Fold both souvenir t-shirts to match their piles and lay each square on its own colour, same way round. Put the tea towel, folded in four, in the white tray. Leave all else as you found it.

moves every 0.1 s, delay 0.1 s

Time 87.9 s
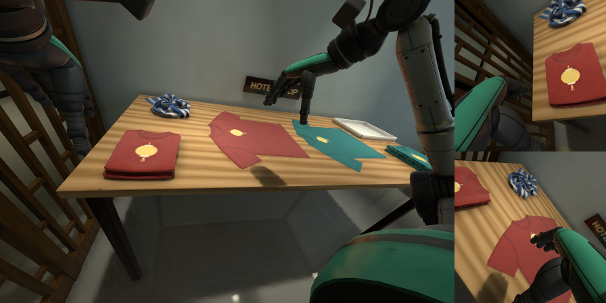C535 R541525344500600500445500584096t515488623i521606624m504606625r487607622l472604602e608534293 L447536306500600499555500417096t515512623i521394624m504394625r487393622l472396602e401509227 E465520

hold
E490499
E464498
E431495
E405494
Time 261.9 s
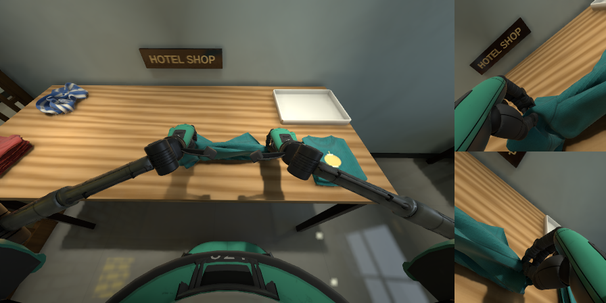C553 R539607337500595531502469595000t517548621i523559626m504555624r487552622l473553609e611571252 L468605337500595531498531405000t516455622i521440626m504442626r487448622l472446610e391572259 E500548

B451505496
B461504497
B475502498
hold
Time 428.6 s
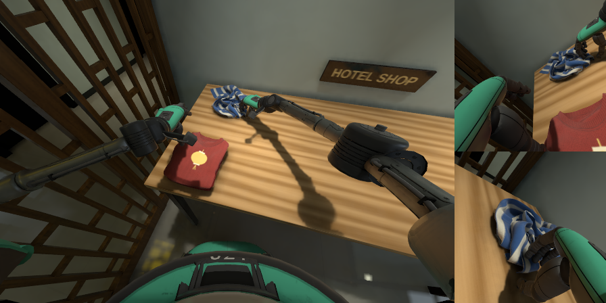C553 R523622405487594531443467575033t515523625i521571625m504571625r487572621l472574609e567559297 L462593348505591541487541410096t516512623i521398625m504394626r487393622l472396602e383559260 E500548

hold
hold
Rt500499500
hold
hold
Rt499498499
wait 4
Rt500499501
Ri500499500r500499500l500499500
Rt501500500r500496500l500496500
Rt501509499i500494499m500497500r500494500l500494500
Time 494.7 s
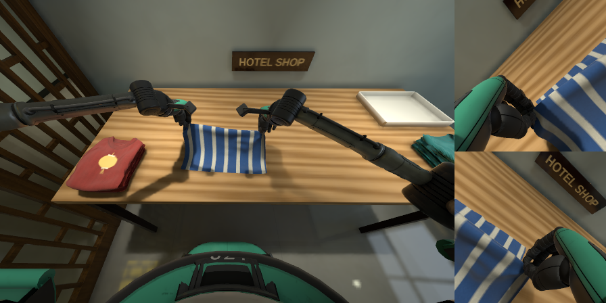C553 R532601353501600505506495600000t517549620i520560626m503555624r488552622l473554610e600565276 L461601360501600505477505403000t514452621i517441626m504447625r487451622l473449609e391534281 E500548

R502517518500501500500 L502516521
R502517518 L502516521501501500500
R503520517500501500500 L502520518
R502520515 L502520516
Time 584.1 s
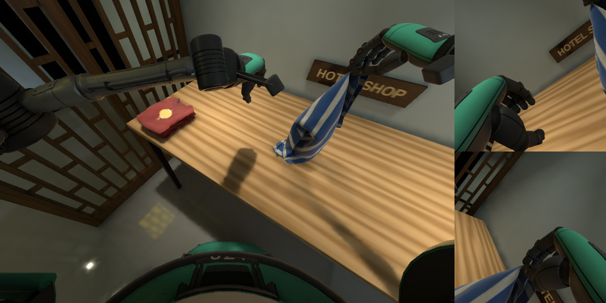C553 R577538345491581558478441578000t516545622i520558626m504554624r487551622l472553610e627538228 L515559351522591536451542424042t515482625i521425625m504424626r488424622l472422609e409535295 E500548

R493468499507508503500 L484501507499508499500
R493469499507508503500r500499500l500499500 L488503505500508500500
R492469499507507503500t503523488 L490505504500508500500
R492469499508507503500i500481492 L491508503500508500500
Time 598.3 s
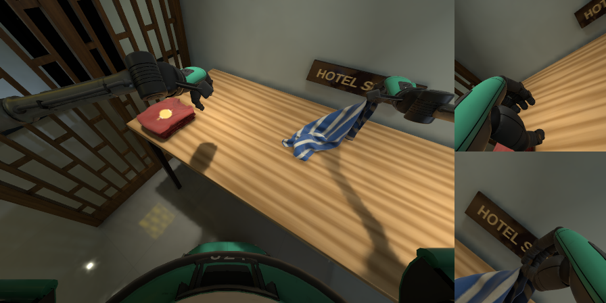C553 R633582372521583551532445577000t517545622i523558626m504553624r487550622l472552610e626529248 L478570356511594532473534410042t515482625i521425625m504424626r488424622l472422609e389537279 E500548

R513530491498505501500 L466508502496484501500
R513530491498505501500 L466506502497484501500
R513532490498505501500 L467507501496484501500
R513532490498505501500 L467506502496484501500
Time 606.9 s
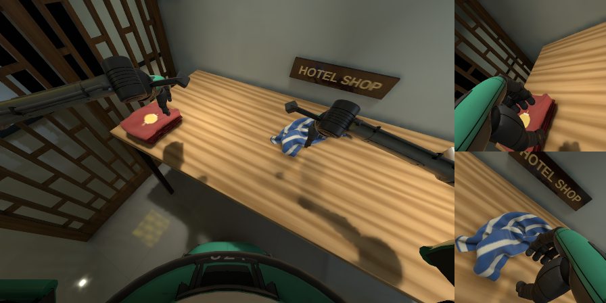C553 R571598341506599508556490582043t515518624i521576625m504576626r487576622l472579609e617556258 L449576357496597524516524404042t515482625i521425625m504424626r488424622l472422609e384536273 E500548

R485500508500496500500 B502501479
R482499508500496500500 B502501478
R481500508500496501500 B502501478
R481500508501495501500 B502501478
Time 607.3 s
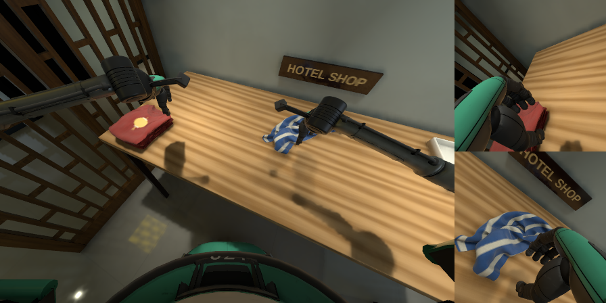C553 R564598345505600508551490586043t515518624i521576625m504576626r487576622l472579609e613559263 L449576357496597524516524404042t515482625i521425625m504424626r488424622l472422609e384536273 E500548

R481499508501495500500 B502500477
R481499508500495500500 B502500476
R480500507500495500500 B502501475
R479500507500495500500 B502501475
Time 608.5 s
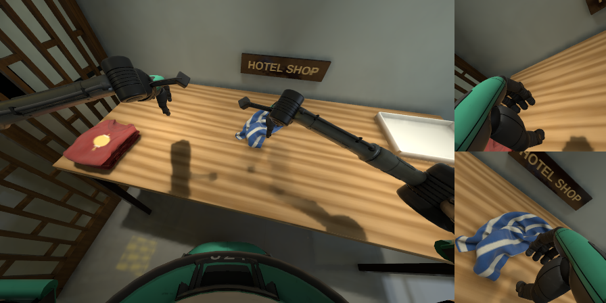C553 R537598353503599510531490595043t515518624i521576625m504576626r487576622l472579609e598566277 L449576357496597524516524404042t515482625i521425625m504424626r488424622l472422609e384536273 E500548

R480499503500496500500 B502501477
R481500503500496500500 B502501477
R481500503500496500500 B502501477
R480500502501495500500 B502500478
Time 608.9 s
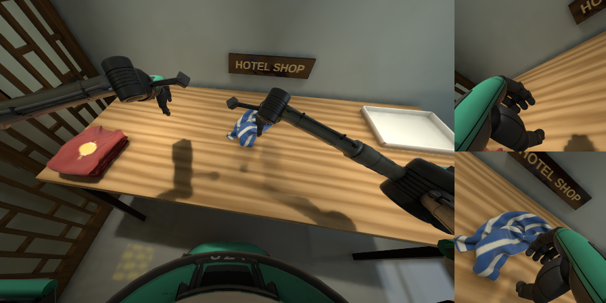C553 R528598355503599510525490596043t515518624i521576625m504576626r487576622l472579609e593567281 L449576357496597524516524404042t515482625i521425625m504424626r488424622l472422609e384536273 E500548

R482500501501496500500 B502501480
R483499501500496501500 B502501481
R484499501500496501500 B502501481
R484499501500496500500 B501500482
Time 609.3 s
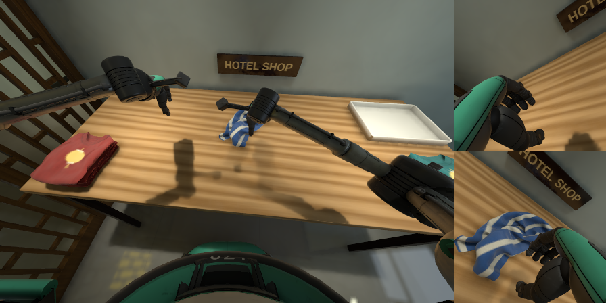C553 R521598355502599510519490598043t515518624i521576625m504576626r487576622l472579609e588568283 L449576357496597524516524404042t515482625i521425625m504424626r488424622l472422609e384536273 E500548

R486500501500497500500 B501500484
R487499500500497500500e493498506 B501500485
R488500500500497500500e494497505 B501501486
R489500501500498500500 B501501488
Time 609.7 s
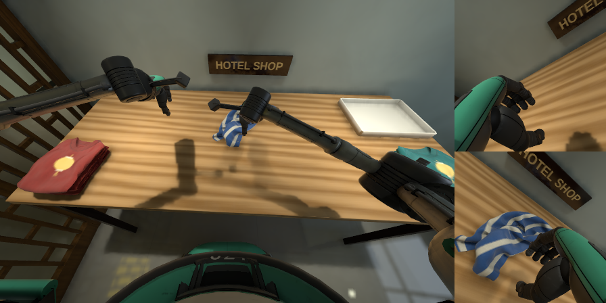C553 R515598356502599510514490598043t515518624i521576625m504576626r487576622l472579609e585568285 L449576357496597524516524404042t515482625i521425625m504424626r488424622l472422609e384536273 E500548

R490499500500498500500 B501500489
R492500499500498500500 B501500490
R494500499 B501500492
R495500500500499500500 B501500494
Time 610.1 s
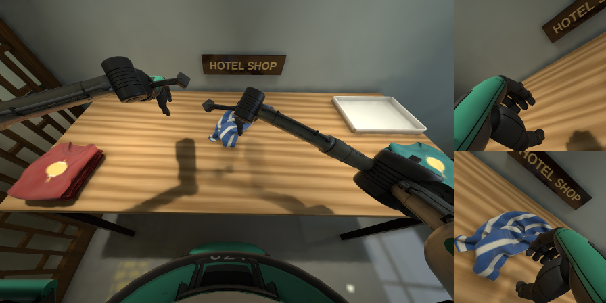C553 R511598356501599510512490599043t515518624i521576625m504576626r487576622l472579609e582568287 L449577357496597524516524404042t515482625i521425625m504424626r488424622l472422609e384536273 E500548

R495499500 B500500495
R497499500500499500500 B500501496
hold
R499500500
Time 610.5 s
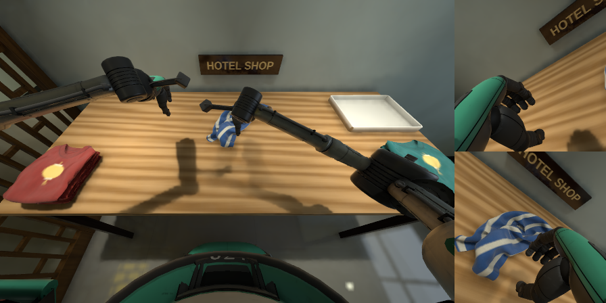C553 R510598356501599510510490599043t515518624i521576625m504576626r487576622l472579609e582568287 L449576357496597524516524404042t515482625i521425625m504424626r488424622l472422609e384536273 E500548

hold
hold
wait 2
R497503501
R495508503499501500500
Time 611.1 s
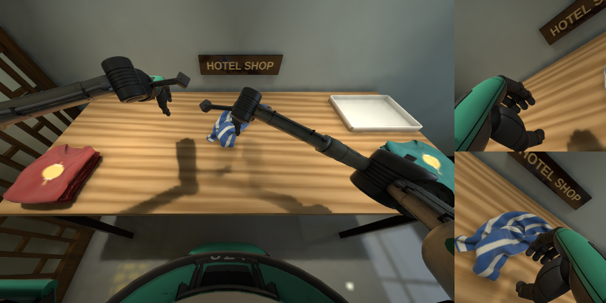C553 R510598356501599510510490599043t515518624i521576625m504576626r487576622l472579609e581568287 L449576357496597524516524404042t515482625i521425625m504424626r488424622l472422609e384536273 E500548

R492513504498502500500
R490516505498502500500
R489518505499501501500
R490519504499502501500
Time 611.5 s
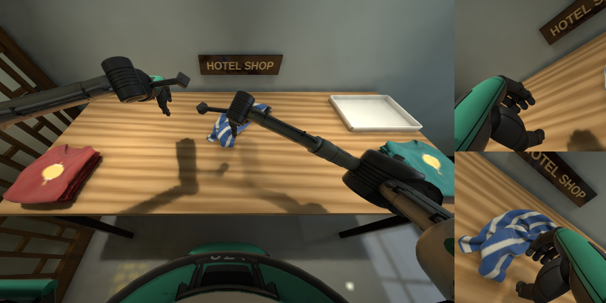C553 R506604358501600507513492599043t515518624i521576625m504576626r487576622l472579609e576570288 L449577357496597524516524404042t515482625i521425625m504424626r488424622l472422609e384536273 E500548

R492520503499502500500
R493520503499501500500
R496521503499501501500
R497521502499501501500
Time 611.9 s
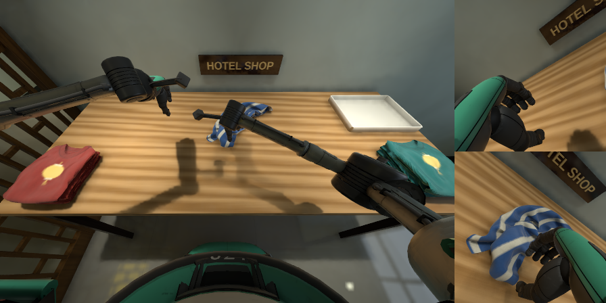C553 R503613359501600505515494599043t515518624i521576625m504576626r487576622l472579609e572573287 L449577357496597524516524404042t515482625i521425625m504424626r488424622l472422609e384536273 E500548

R498521501499501500500
R498521501499501500500e495503499
R498517500
R499512500500501500500
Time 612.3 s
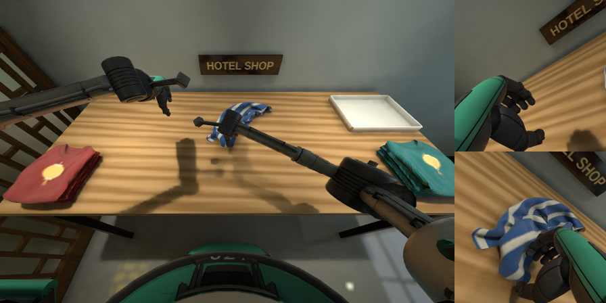C553 R502622360501600504516496599043t515518624i521576625m504576626r487576622l472579609e570575287 L449577357496597524516524404042t515482625i521425625m504424626r488424622l472422609e384536273 E500548

hold
hold
hold
R501500500
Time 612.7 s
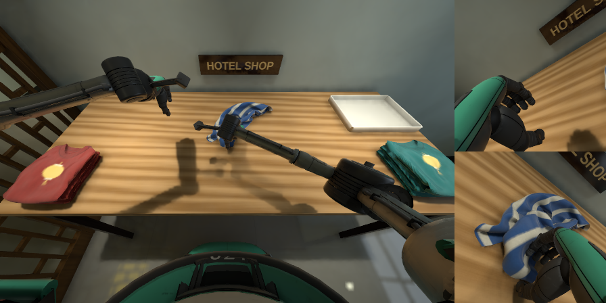C553 R502624360501600504517496598043t515518624i521576625m504576626r487576622l472579609e569575286 L449577357496597524516524404042t515482625i521425625m504424626r488424622l472422609e384536273 E500548

R501501501
R500503500
R500503500
R500504500
R500504500
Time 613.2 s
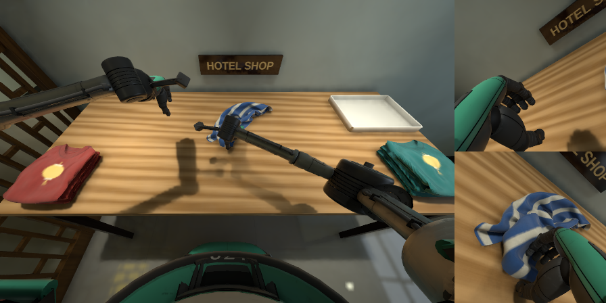C553 R502625360501600504517496598043t515518624i521576625m504576626r487576622l472579609e569576286 L449577357496597524516524404042t515482625i521425625m504424626r488424622l472422609e384536273 E500548

R500504500t500501500i500499500m500498500r500499500
R500504500t501504500i500498500r500494500l501494500
Rt501511499i500495499m500497499l501493500
R501504501t502519496i500491498m500495498r500495500
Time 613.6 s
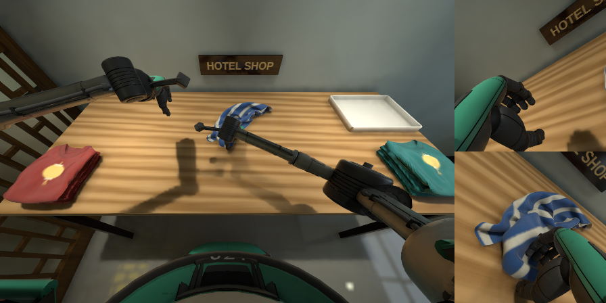C553 R502626361501600504517496598042t514518624i521575625m504574626r487573622l472576610e569576286 L449576357496597524516524404042t515482625i521425625m504424626r488424622l472422609e384536273 E500548

R501504502t503528493i500487497m500493498r500497500l500497500
R501504503t502523494i500489498m500493499r500497500l500497500
Rt502518494i499489498m500492499r500496500l500496500
R500502500i499491498m500493499r500495500l500495500
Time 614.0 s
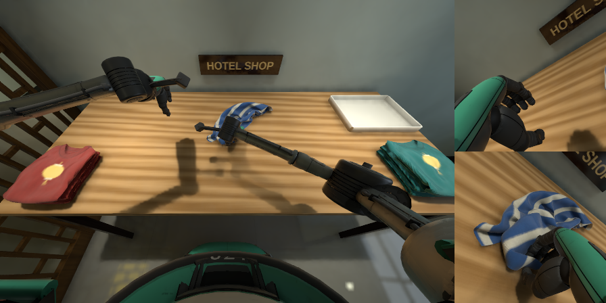C553 R502627361501600504517496598004t517545618i521562623m504566623r487568622l473570610e569576286 L449577357496597524516524404042t515482625i521425625m504424626r488424622l472422609e384536273 E500548

R500502500t500504499i500494499m500495500r500494500l500494500
R500503501i500494499r500495500l500495500
R501504501t500502500r500496500l500496500
R501504501t500506499i500493499m500496500r500497500l500497500
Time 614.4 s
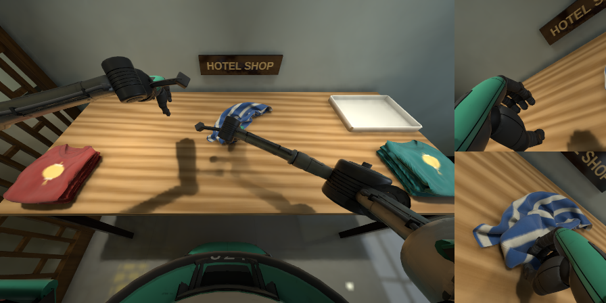C553 R502627362501600504517496598000t517546619i521559623m504561623r487561622l473563610e568576286 L449576357496597524516524404042t515482625i521425625m504424626r488424622l472422609e384536273 E500548

R501504501r500497500l500497500
R500504501t501512495i500490497m501495499
R500504502t501514494i500489496m501494498r500497500l500497500
Rt502515493i499488496
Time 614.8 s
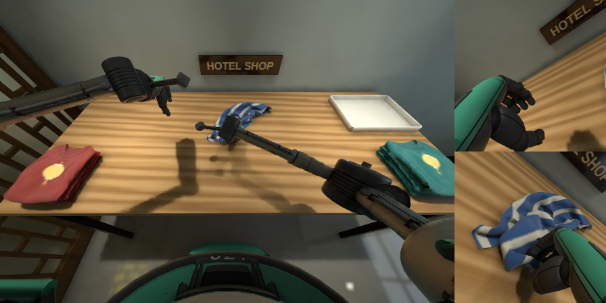C553 R502626363501600504517496598000t517546620i521558624m504558623r487558622l472560610e568576287 L449576357496597524516524404042t515482625i521425625m504424626r488424622l472422609e384536273 E500548

R501504501t501516493r500498500l500498500
R501504501i499487495m500495498
Rt502516492m500494498r500498500l500498500
R501504501t502517492i500486495
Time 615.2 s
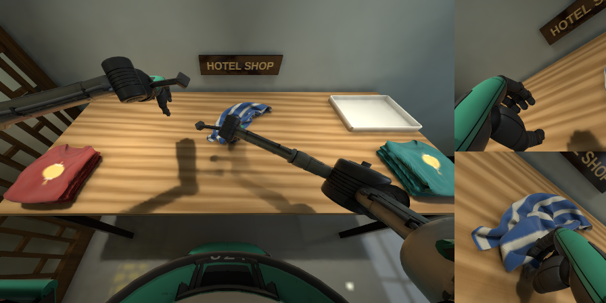C553 R502626363501600504517496598000t516546620i520559624m504558624r487556622l472558610e568575287 L449576357496597524516524404042t515482625i521425625m504424626r488424622l472422609e384536273 E500548

Rm500493498
Rr500499500
Ri499485495r500499500l500499500
Rt502518491m500493497
Ri499485494r500499500
Rt502519491i500485494r500499500l500499500
Rm501493497
hold
Ri499484494r500499500
Rm500492497l500499500
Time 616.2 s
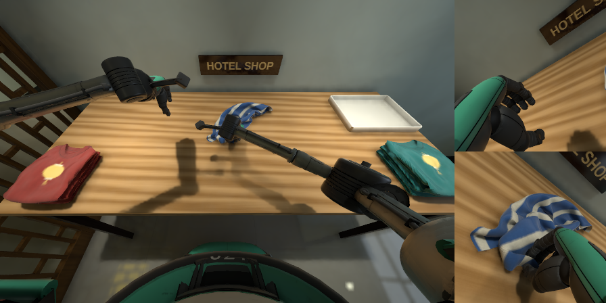C553 R502626363501600505517495598000t517546621i522558625m504557625r487553622l472555610e568575287 L449576357496597524516524404042t515482625i521425625m504424626r488424622l472422609e384536273 E500548

R500500500
R501499500
R502496500499499500500t502520490r500499500
R503490499499498500500i498483493m501492497l500499500
R503485498
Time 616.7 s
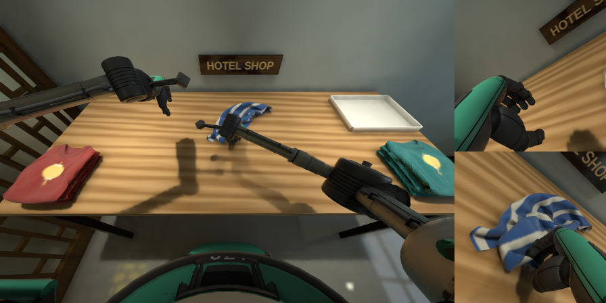C553 R503625363501600503516497599000t517546621i522558625m504556625r487552622l472554610e569575287 L449577357496597524516524404042t515482625i521425625m504424626r488424622l472422609e384536273 E500548

R505485496499499500500t501521490
R507486494499498500500
R509488493500498500500
R510490491500498500500i498482493r500499500
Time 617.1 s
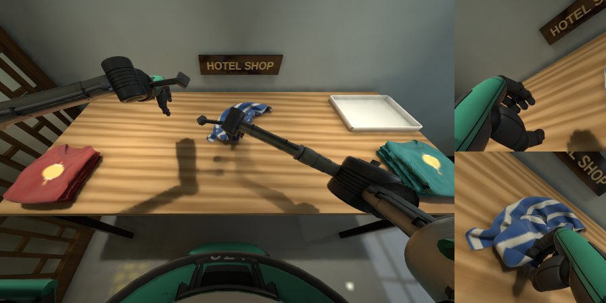C553 R505619361501600503514497599000t517546621i522558626m504556625r487551622l472553610e573574286 L449576357497597524516524404042t515482625i521425625m504424626r488424622l472422609e384536273 E500548

R510492490m500491496l500499500
R510493489500499500500
R511495489501498500500t502522489
R510496489
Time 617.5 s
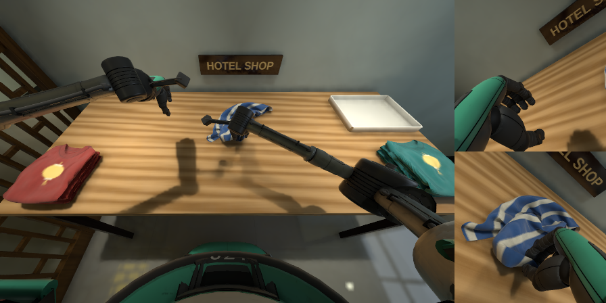C553 R509615357500600503512497599000t517546622i522558626m503555625r487551622l472552610e580574284 L449577357497597524516524404042t515482625i521425625m504424626r488424622l472422609e384536273 E500548

R508498491i498481493r500499500
R505499494
R502499497500499500500i497481492l501499500
Rt501523488i497481492m501491496
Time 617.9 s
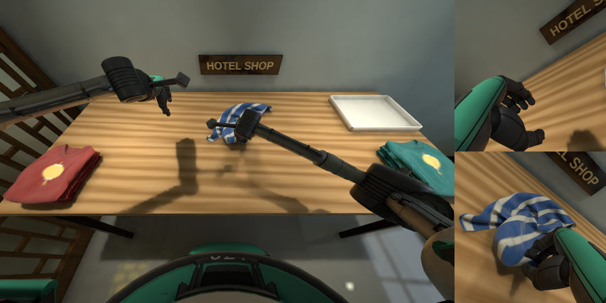C553 R512615353500600504510496599000t518546622i523558626m503555625r487550622l472552610e583574282 L449576357496597524516524404042t515482625i521425625m504424626r488424622l472422609e384536273 E500548

hold
hold
hold
Rr500499500
Ri498480492
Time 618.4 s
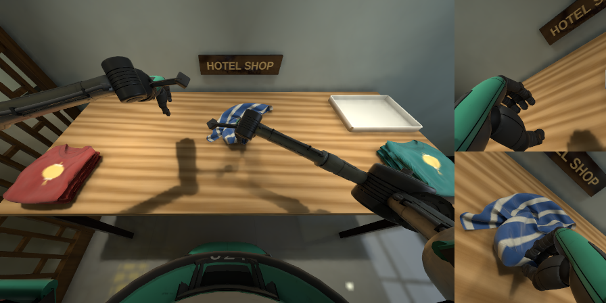C553 R512615353500600504510496599000t517546622i522558626m503554625r487549622l473551610e583574282 L449577357496597524516524404042t515482625i521425625m504424626r488424622l472422609e384536273 E500548

R502500501 L502502500t500502500i500498500m500498500r500498500l500498500
R506499501 L505505501499499500500
R511499501m502492496l500499500e509495499 L509509501498497500500
R514499502500499500500 L513513502498496499500
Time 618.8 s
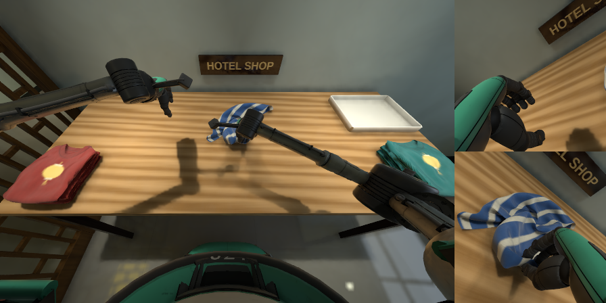C553 R515615354500600504510496599000t518546622i526557626m503553625r487549622l473551610e585573282 L451579358496597522518523404045t515483625i521423625m504423626r488423622l472420609e386537275 E500548

R517498503 L515516503497495499500
R517498502501499500500 L515517503497495500500
R518498502 L515517503497496500500
R518498503500499500500 L515516503497496499500
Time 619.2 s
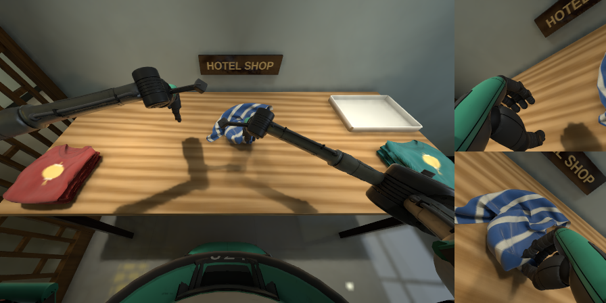C553 R522614355501600505508495600000t518547622i526557626m505554626r487549622l473550610e591571279 L457586359495598518524519405046t515483625i521423625m504423626r488423622l472420609e392541282 E500548

R517498503 L515516502497495499500
R517499502500499500500 L515516502498495499500
R518498502500498500500 L515516503498495499500
R518498502 L515517503497496499500
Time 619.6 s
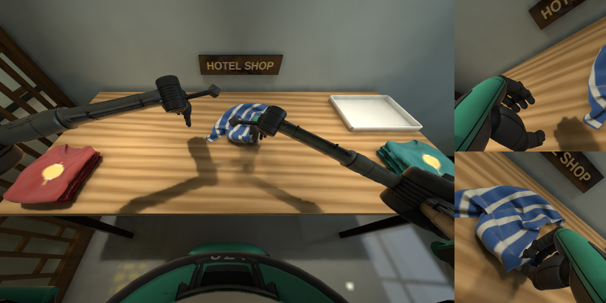C553 R529613356500600505506495600000t518547622i526557626m505554626r487549622l473550610e596569276 L464593360496599514532515406046t515483625i521423625m504423626r488423622l472420609e399544287 E500548

R518498503 L515517502497496499500e518505512
R517499502500499500500 L515516502497495499500
R517498503 L515516503497495499500
R518498503501499500500 L515517503497496499500
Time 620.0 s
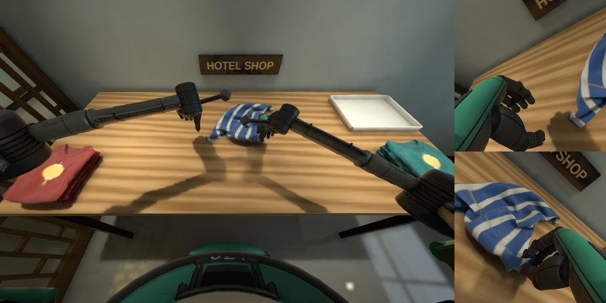C553 R537613357500600505505495600000t518547622i526557626m505554626r487549622l473550610e600567274 L470600361497600509538510408046t515483625i521423625m504423626r488423622l472420609e407547292 E500548

R516498502 L513514502498496499500
R512498501500499500500e508493497 L510511501499497500500
R507499501 L506507501499498500500
R503499501 L503503500
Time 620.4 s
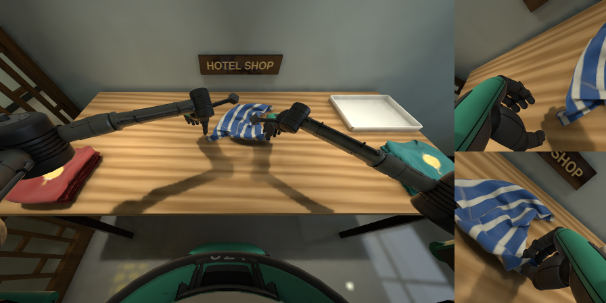C553 R542612358500600505504495600000t518547622i526557626m505554626r487549622l473550610e604565272 L475605361497600506542507410046t515483625i521423625m504423626r488423622l472420609e412550294 E500548

hold
L500499500
hold
Lt500497500i500502500m500503500r500502500l500501500
L502502502t500494499m500502500l500503500
L504505506500501499500t500498500l500501500
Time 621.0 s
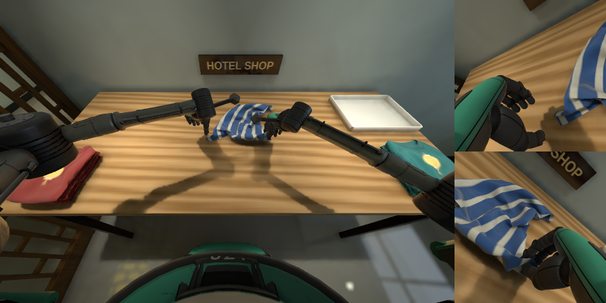C553 R542612358500600505504495600000t518547622i526557626m505554626r487549622l473550610e604565272 L475605362497600506542507410043t515482625i521424625m504424626r488423622l472421609e413550294 E500548

L506510509499502499500i500501500m500501500r500501500l500502500
L508513511499503499500
L508516511499502499500
L508517510499502499500
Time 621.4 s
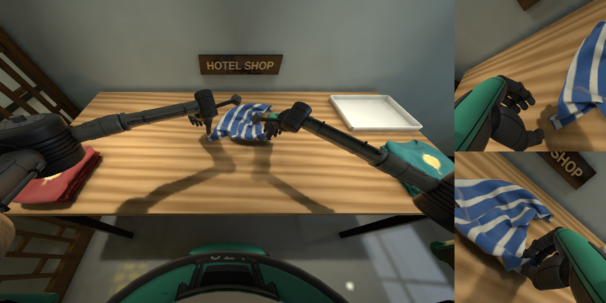C553 R542612358500600505504495600000t518547622i526557626m505554626r487549622l473550610e604565272 L478610366498600505540505408041t515481625i521425625m504425625r488425622l472423609e417552295 E500548

L506518508
L504519505499501500500e509504501
L503520503e507504501
L502519503500501499500
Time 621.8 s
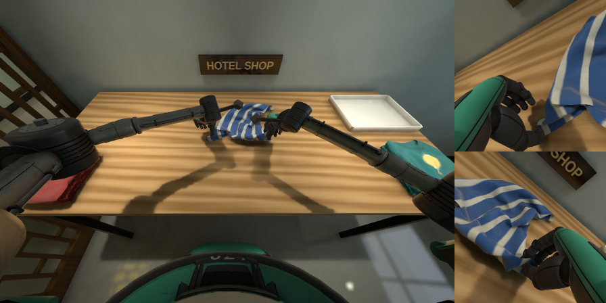C553 R542612358500600505504495600000t518547622i526557626m505554626r487549622l473550610e604565272 L480618369499600503538503408041t515481625i521425625m504425625r488425622l472423609e421555296 E500548

L501517502
L501511502
L501507500
hold
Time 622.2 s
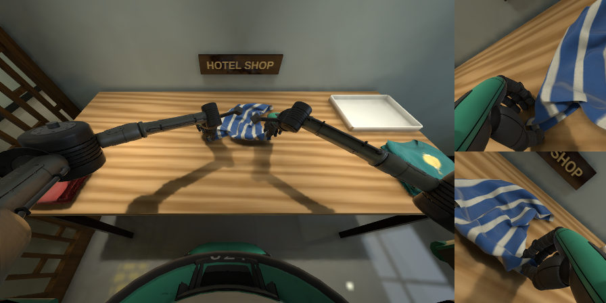C553 R542612358500600505504495600000t518547622i526557626m505554626r487549622l473550610e604565272 L481624369500600503537503407041t515481625i521425625m504425625r488425622l472423609e423557296 E500548

hold
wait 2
L500501500
L500502500
L500503500
